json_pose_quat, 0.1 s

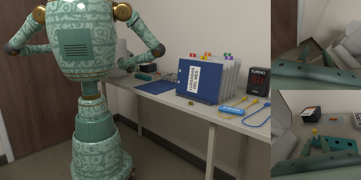R 372 -272 72, 82 -36 -44, -40 -92 1, 30. L 438 265 164, 78 -24 -58, -18 -97 17, 45. Base. Camera -1213 -379 437, 95 7 -32, 6 -100 -5
{"right": {"position": [0.372, -0.272, 0.072], "rotation": [0.113, 0.831, -0.170, 0.518], "gripper": 0.030}, "left": {"position": [0.438, 0.265, 0.164], "rotation": [0.118, 0.887, -0.040, 0.445], "gripper": 0.045}, "base": [0.000, 0.000, 0.000]}

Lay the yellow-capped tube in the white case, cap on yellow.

{"right": {"position": [0.387, -0.279, 0.060]}}
